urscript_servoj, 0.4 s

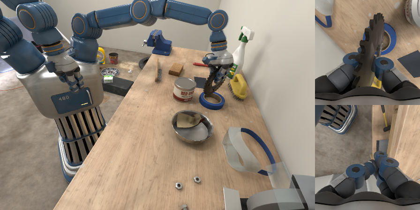R joints -43 25 -14 120 -16 36 4, 385 10 113, 13 11 -98, 78 61 17, 0, tips 0 9 106, 13 23 124, -16 22 124. L joints 31 54 2 29 -9 66 -28, 625 544 126, 38 3 -92, -92 -7 -38, 0, tips 0 1 113, 18 1 115, -17 2 114. Torso joints 155. Camera 951 -3 447, -62 45 -65, 54 84 7
servoj([-0.7437, 0.4412, -0.2491, 2.0975, -0.2870, 0.6335, 0.0625]) # right
rq_move(255) # right
set_thumb([0.000, 0.009, 0.106]) # right
set_index([0.013, 0.023, 0.124]) # right
set_middle([-0.016, 0.022, 0.124]) # right
servoj([0.5386, 0.9483, 0.0378, 0.5069, -0.1533, 1.1582, -0.4955]) # left
rq_move(255) # left
set_thumb([0.000, 0.001, 0.113]) # left
set_index([0.018, 0.001, 0.115]) # left
set_middle([-0.017, 0.002, 0.114]) # left
set_torso([0.155])

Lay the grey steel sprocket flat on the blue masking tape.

servoj([-0.7446, 0.4394, -0.2495, 2.0998, -0.2878, 0.6325, 0.0634]) # right
set_thumb([0.000, 0.010, 0.105]) # right
set_index([0.012, 0.024, 0.124]) # right
set_middle([-0.016, 0.024, 0.124]) # right
servoj([0.5324, 0.9689, 0.0467, 0.4995, -0.1314, 1.0129, -0.4313]) # left
set_thumb([-0.001, -0.015, 0.099]) # left
set_index([0.012, 0.008, 0.111]) # left
set_middle([-0.010, 0.017, 0.101]) # left
